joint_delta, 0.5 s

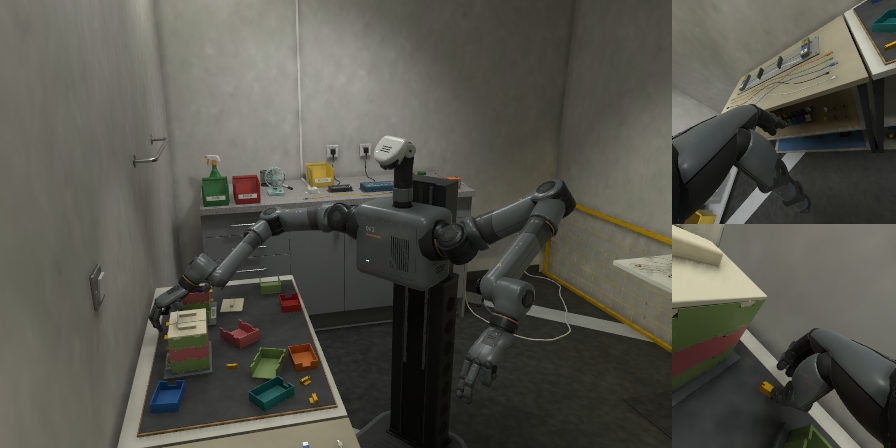R joints 25 81 -42 93 39 -41 63, 634 -508 878, 15 -6 -99, 92 -36 16, 26, tips 16 26 124, 25 68 125, 6 68 125, -13 41 67. L joints 50 136 -73 134 101 -23 10, 421 467 975, 0 0 -100, -100 9 0, 96, tips 17 13 122, 29 -106 123, 6 -107 125, -13 -40 67. Torso joints 622. Base. Camera 1412 898 1681, -72 -63 -29, -65 76 -1

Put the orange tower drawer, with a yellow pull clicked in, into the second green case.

R496470477469459525521488t500507500i500494500m500493500r500500500 L499499501500498500502500t500500500r500500500 B500500500
